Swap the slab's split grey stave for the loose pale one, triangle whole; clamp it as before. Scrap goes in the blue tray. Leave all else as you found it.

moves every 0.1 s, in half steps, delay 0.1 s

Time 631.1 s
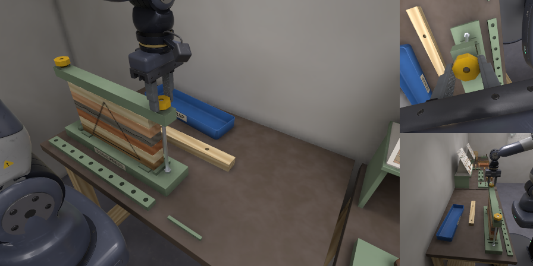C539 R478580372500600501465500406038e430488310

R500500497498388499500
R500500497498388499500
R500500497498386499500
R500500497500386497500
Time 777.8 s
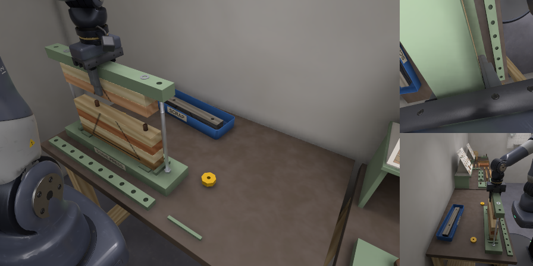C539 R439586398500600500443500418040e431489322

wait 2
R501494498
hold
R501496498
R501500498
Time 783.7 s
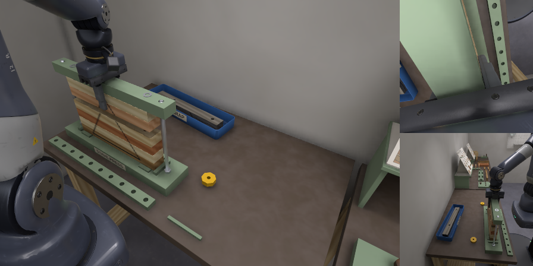C539 R439597398500600500443500418040e432490329

R501504498
R501504498
R501504498
R501504498
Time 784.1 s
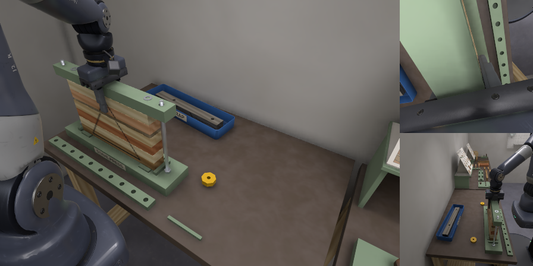C539 R439600398500600500443500418040e432490331

R501504498
R501504498
R500504497
R502506497
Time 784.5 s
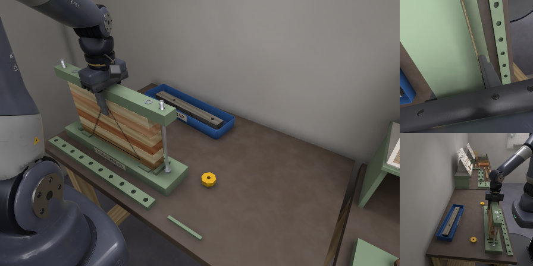C539 R439601398499600501443500418040e432491332

R501508498
R501510498
hold
R500494500500500500500
R501494498500500497500
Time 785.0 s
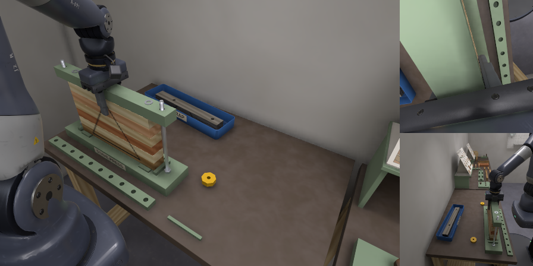C539 R439601398499600500443499418040e432491332

hold
hold
hold
hold
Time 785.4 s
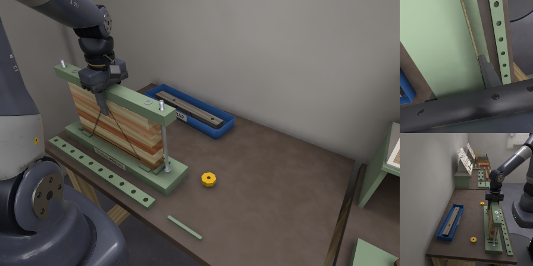C539 R439601398499600501443500418040e432491332

R502500497498500499520
hold
R502500497500500497500
R500500497
hold
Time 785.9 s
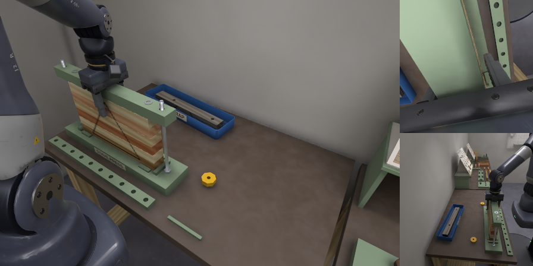C539 R439601398500600500443500418060e432491332

hold
R501470498
R501440498
R501412498
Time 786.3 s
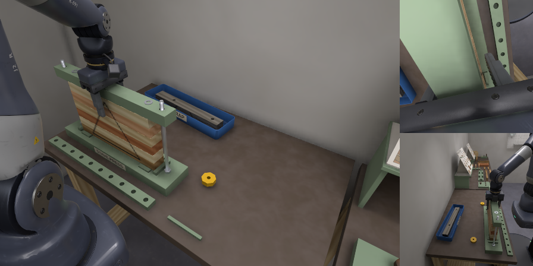C539 R439597398500600500443500418060e432490328

R505396496500496500500
R518394486500480500500
R538408473497460500470
R562434457497434500500
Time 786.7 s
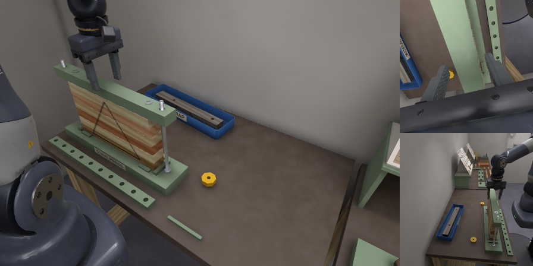C539 R441576396500600501452501412059e431488316

R582456444498412499500
R588470439498404499500
R586478439498402499500
R571496448498408499500
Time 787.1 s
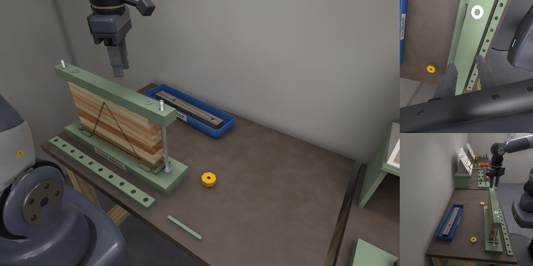C539 R458566385500600500514500401030e429488307

R553514462498418499500
R530540480498430499500
R513558492498440499500
R503560500498464499500
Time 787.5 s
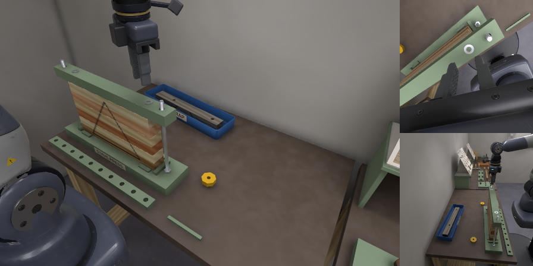C539 R467570378499600500563501422030e428488307

R500550500
R500530497
hold
hold
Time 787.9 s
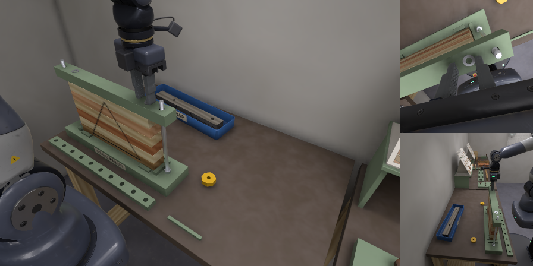C539 R468580378500600500574500433030e430488311

hold
hold
R504500501
R507502500
R508504499
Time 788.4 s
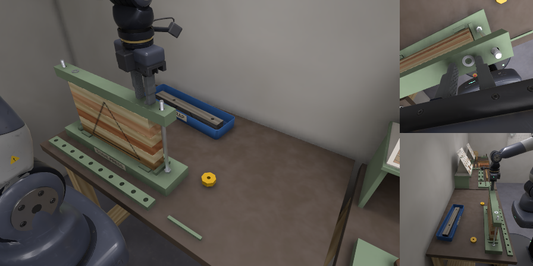C539 R468580378500600500574500433030e430488311

R507502498
R504504498
R501506498
R501508498
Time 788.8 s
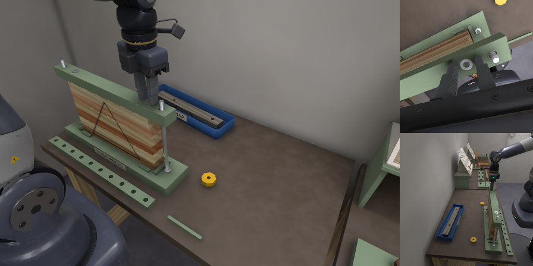C539 R469581378500600500574500433030e431488312

R501506498
R501500498
hold
hold
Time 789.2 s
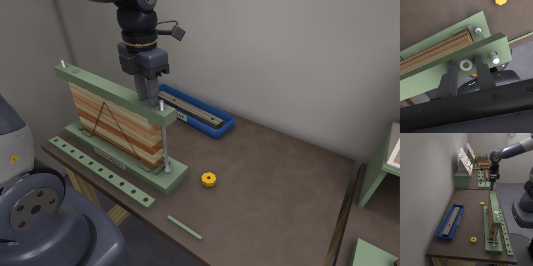C539 R469582378500600500574500433030e431488312

hold
hold
hold
R500500500500500500486
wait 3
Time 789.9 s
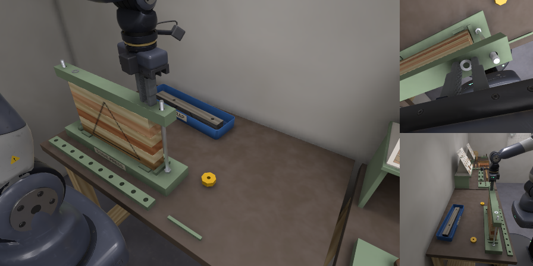C539 R469582378500600500574500433018e431488312

hold
R501500498501500498497
hold
R501500498500500500500
hold
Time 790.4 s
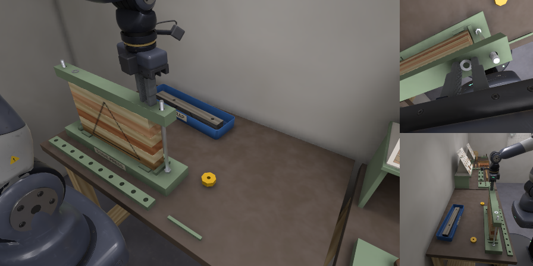C539 R469582378500600500574500433018e431488311

R503488500
R501464498
R506448495
R519444484
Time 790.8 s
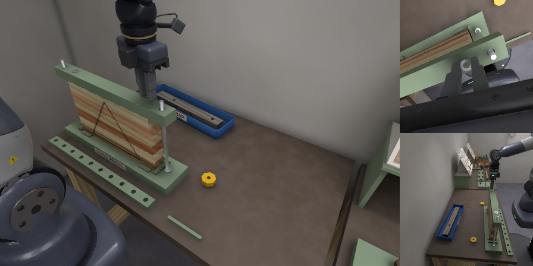C539 R470575378500600500574500433018e429488309

R534458475
R541478468
R536494472
R519500484
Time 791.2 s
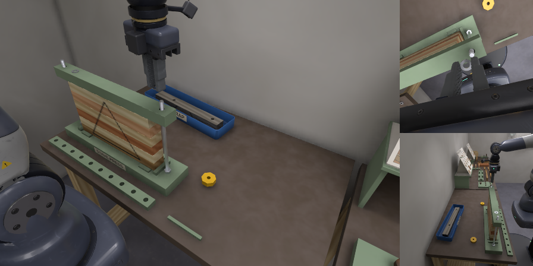C539 R477569372500600500574500433018e428488307

hold
hold
hold
R500502500
R500504500
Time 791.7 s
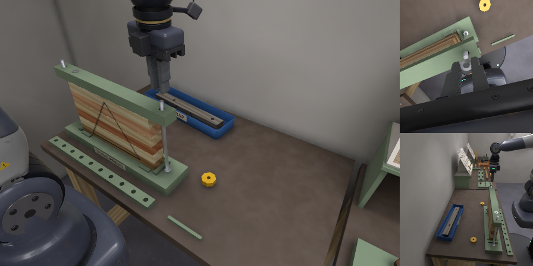C539 R478569371500600500574500433018e428488308

R500506500
R502508501
R502508501
R500508500
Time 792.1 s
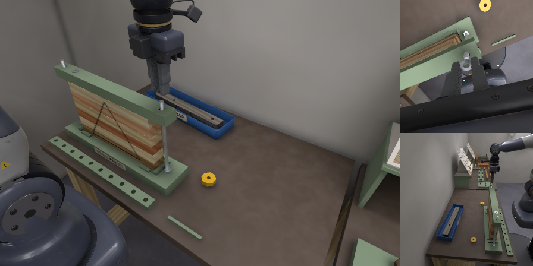C539 R478571372500600500574500433018e428488308

R500508500
R500508500
R500510500
R500510500
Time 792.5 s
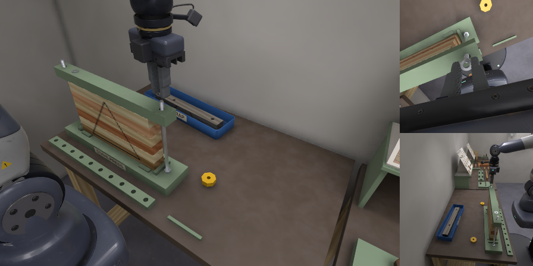C539 R478573372500600500574500433018e429488309

R501512498
R501512498
R500510500
R500510500
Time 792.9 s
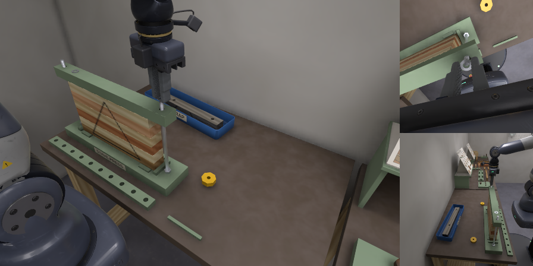C539 R478575372500600500574500433018e429488309

R501510498
R501510498
R500512500
R500514500
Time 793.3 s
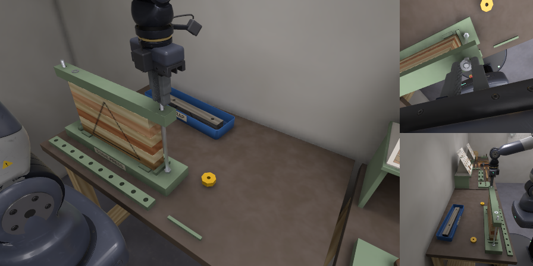C539 R478578372500600500574500433018e430488310

R500512500
R500512500
R500512500
R500510500
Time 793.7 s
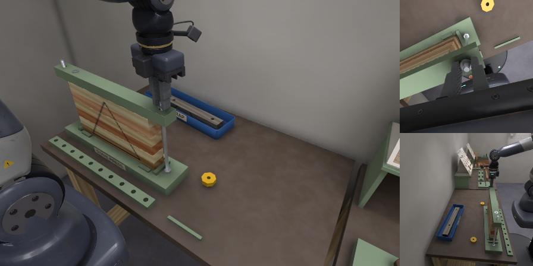C539 R478580372500600500574500433018e430488311

R501508498
hold
hold
R500500500
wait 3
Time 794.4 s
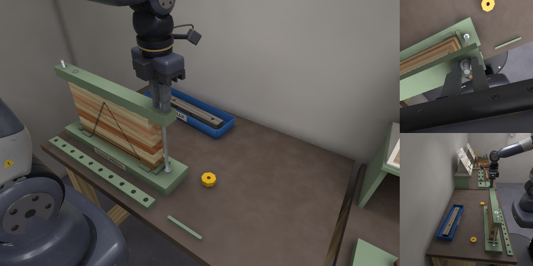C539 R478582372500600500574500433018e431488311

hold
hold
hold
hold
R500500500500500500512
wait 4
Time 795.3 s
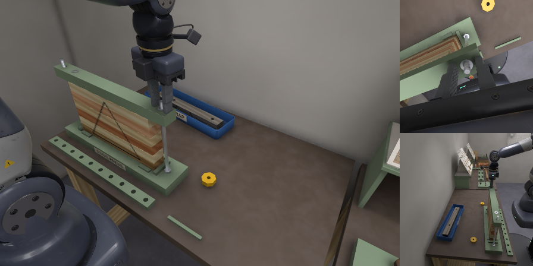C539 R478582372500600500574500433030e431488311

hold
R501470498500494500500
R503440500500486500500
R504418498500468500500
R512416497500450500500
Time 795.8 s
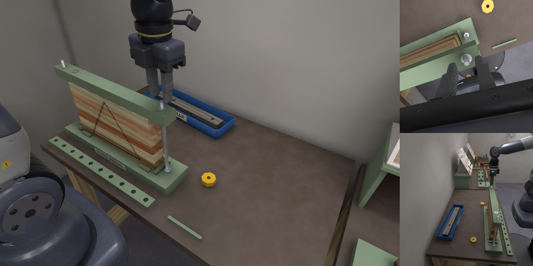C539 R478573372500600500579500439030e429488309

R539448494500440500500
R569494494497438500532
R590534493497436500500
R599560492498434499500
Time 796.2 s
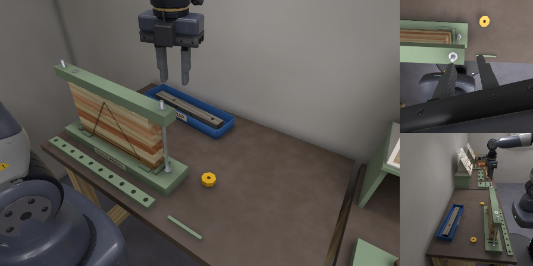C539 R491567371499600500599500486044e433488314

R586582492500430500500
R568600493500426500500
R540614497500428497500
R518624499500430497500
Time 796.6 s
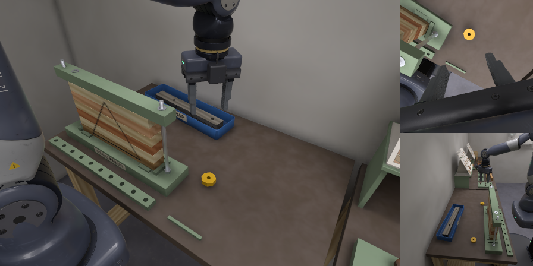C539 R505584370499600500595501532062e444490321

R506626499501434498500
R500624500501436498500
R498622499501436498500
R498612499500440500500
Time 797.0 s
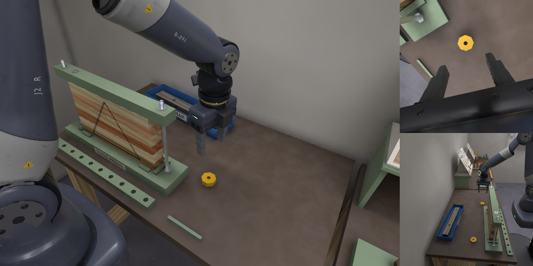C539 R507615370500600500563500578062e460496333

R498592499500452500500
R498562499501468498500
R497534498501482498500
hold
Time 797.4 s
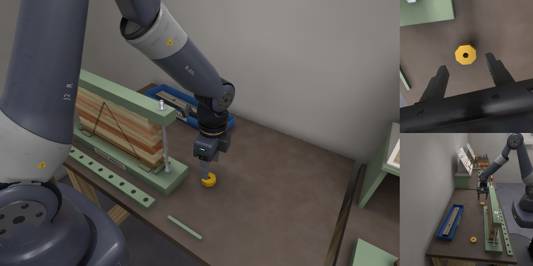C539 R507630370500600500540500592062e468502340

hold
R500498500
R500500500500504500500
R500506500500522500500
R498516499500540500500
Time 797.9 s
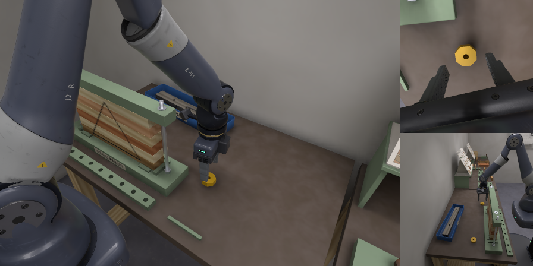C539 R507630370500600500542500591062e469502340

R498532499500532500500
R498544499500514500500
R500544500
R500534500500502500460
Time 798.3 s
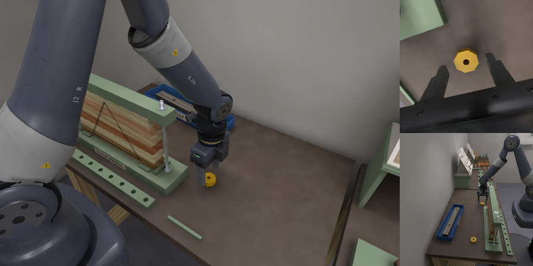C539 R506638370500600500559500581062e474507344

R500518500501500498460
R498504499501500498460
R498498499500500500460
R500498500500500500460
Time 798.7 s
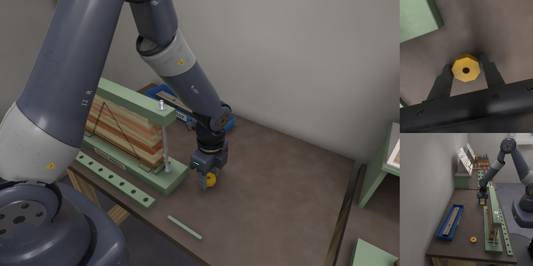C539 R506641370500600500559500581041e475508345

hold
hold
hold
R500468497500492500500
R500434497500482500500
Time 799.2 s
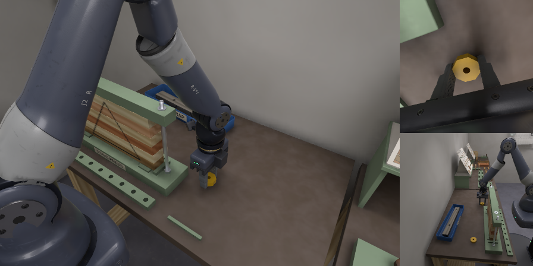C539 R506640370500600500558500581038e474506344

R498404499500468500500
R500384500500456500500
R498374499499452502500
R497374498499452502500
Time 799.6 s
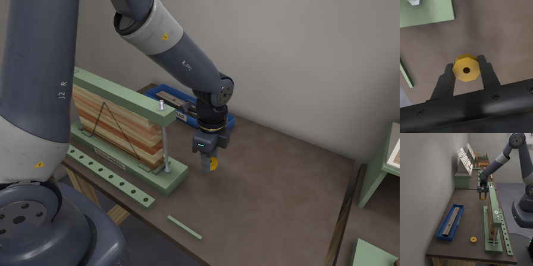C539 R506618370500600501535499594038e460496333

R496372499500450500500
R490374500498450499500
R469380502497448500500
R446390502499446502500
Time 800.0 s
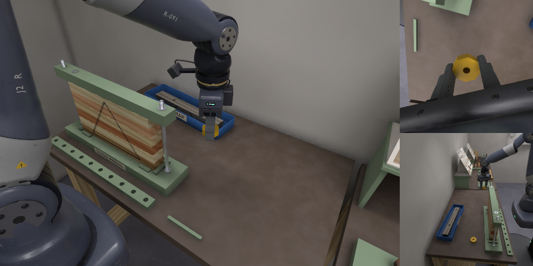C539 R504591370501600500498500600038e445490323

R422404504499446502500
R408418506499448502500
R404432505499450502500
R415454504500454503500
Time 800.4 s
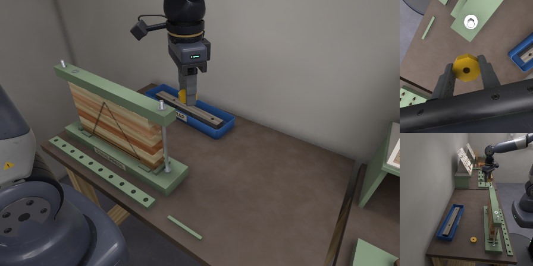C539 R487571371501600500459500591038e430488311

R448500503500466503500
R482538501499482502500
R499534502500492500500
R500512500
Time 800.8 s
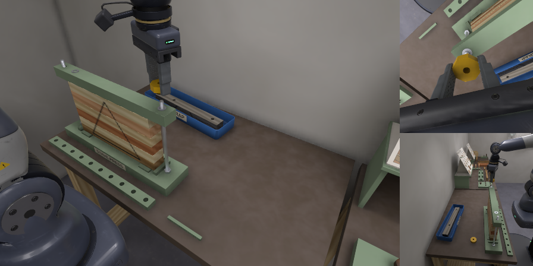C539 R478572371500600499440500580038e428488308

hold
hold
hold
R500502500
R500506500
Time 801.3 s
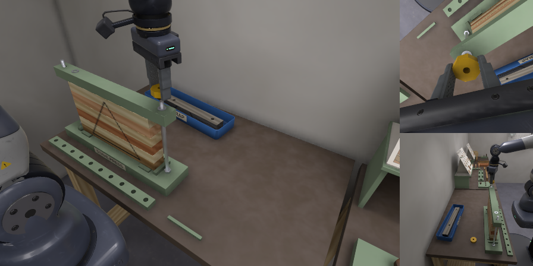C539 R478572372500600500440500580038e428488308

R501506498
R501506498
R501506498
R500508500
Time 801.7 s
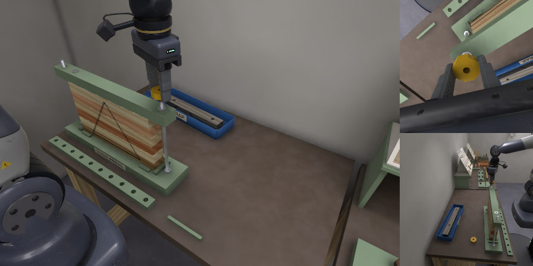C539 R478574371500600500440500580038e428488308

R500510500
R500512500
R501512498
R501510498
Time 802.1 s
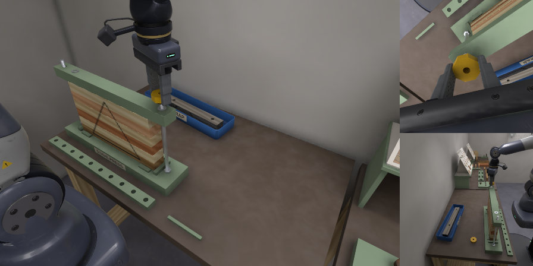C539 R478576372500600500440500580038e429488309

R500510500
R500510500
R501510498
R500510500
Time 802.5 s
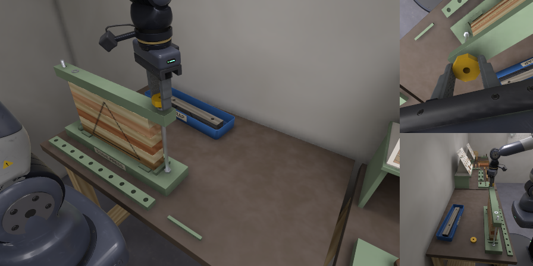C539 R478578372500600500440500580038e430488310

R500500500
hold
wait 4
R500500500500548500500
R500500500500598500500
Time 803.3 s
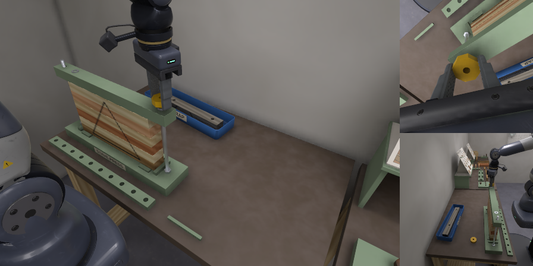C539 R478578372500600500443500582038e430488310

R500500500502616501500
R501500498502616501500
R501500498502618501500
R501500498503618500500
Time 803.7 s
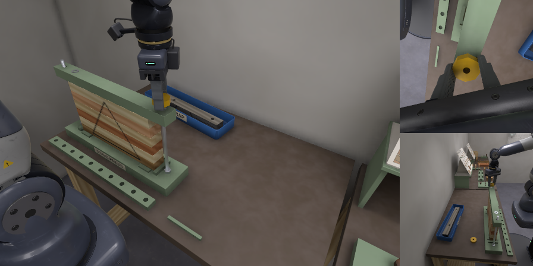C539 R478578372500600500526500596038e430488310

R501500498503616500500
R500500497503616500500
R500500497503616500500
R500500497503620500500
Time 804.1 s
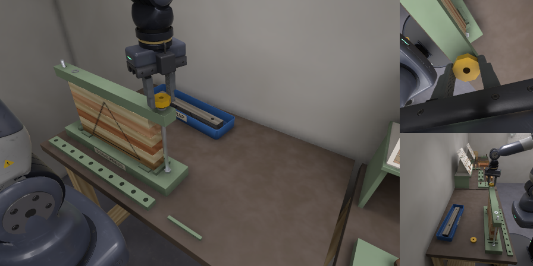C539 R478578372500600499586501551038e430488310

R500500497501620498500
R500500497501618498500
R500500497501618498500
R498500496501618498500
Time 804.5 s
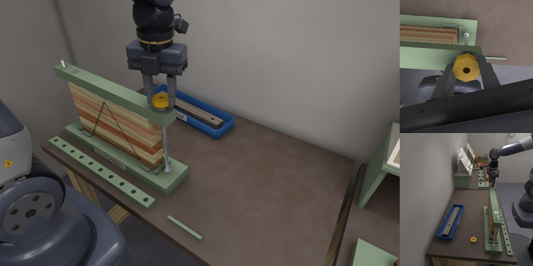C539 R478578372499600500589500455038e430488311

R498500496501618498500
R497500498501618498500
R497500498501618498500
R497500498501618498500
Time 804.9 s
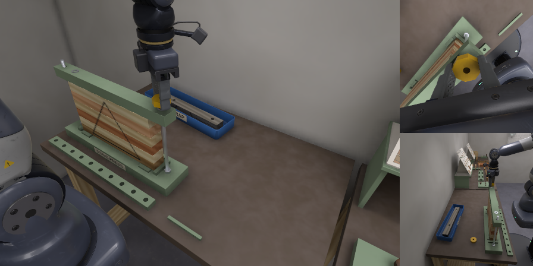C539 R478578372499600500533500405038e430488310

R497500498501618498500
R498500499501618498500
R498500499501618498500
R497500500501618498500
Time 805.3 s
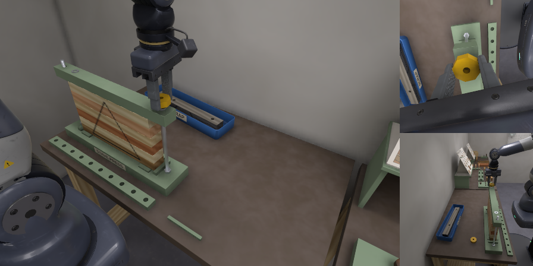C539 R478579372499600500447500415038e430488310

R497500500501616498500
R497500500501618498500
R497500500501618498500
R499500502501610498500
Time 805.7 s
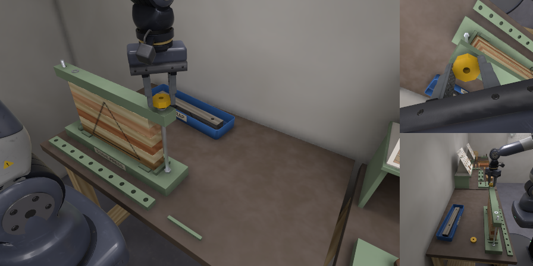C539 R478579371499600500401499487038e430488310

R500500500501568498500
hold
hold
hold
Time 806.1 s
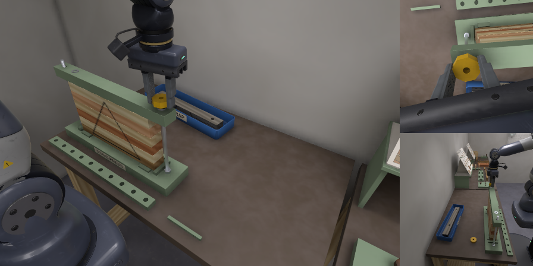C539 R478579371499600500408500539038e430488310

R500500500501500498510
hold
hold
hold
